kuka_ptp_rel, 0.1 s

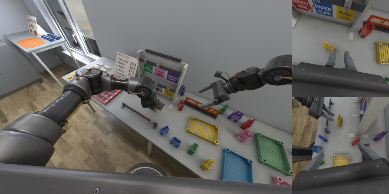R joints 115 61 -123 113 -42 20 -108, 503 -290 269, 15 56 -82, 97 -25 0, 110. L joints 80 5 -97 100 -65 -42 -36, 538 -55 145, 50 -29 -82, -52 -85 -2, 25. Torso joints 780. Base. Camera 128 5 693, 65 4 -76, 6 -100 0

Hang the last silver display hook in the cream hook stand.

R: PTP_REL {A1 0.02, A2 0.07, A3 -0.01, A4 -0.01, A5 -0.01, A6 0.04, A7 -0.06}
L: PTP_REL {A1 -0.78, A2 0.15, A3 -1.98, A4 4.45, A5 -2.34, A6 -2.94, A7 5.41}
